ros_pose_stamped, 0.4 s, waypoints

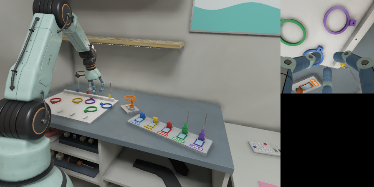R 535 104 109, 23 -5 -97, 97 -8 23, 27, tips 0 -22 146, 19 11 146, -19 11 147. Base. Camera -365 -470 487, 89 28 -35, 31 -95 4
pose: {position: {x: 0.5354, y: 0.1042, z: 0.1087}, orientation: {x: 0.733, y: 0.670, z: 0.071, w: 0.096}}
gripper: {position: 0.0272}
thumb: {thumb_x: 0.0000, thumb_y: -0.0217, thumb_z: 0.1465}
index: {index_x: 0.0186, index_y: 0.0106, index_z: 0.1463}
middle: {middle_x: -0.0187, middle_y: 0.0109, middle_z: 0.1465}
base: {forward: 0.0000, left: 0.0000, turn_left: 0.000}

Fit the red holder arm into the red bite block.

pose: {position: {x: 0.5968, y: 0.2349, z: 0.0921}, orientation: {x: 0.716, y: 0.690, z: 0.069, w: 0.079}}
thumb: {thumb_x: 0.0000, thumb_y: -0.0213, thumb_z: 0.1465}
index: {index_x: 0.0188, index_y: 0.0108, index_z: 0.1464}
middle: {middle_x: -0.0188, middle_y: 0.0111, middle_z: 0.1466}
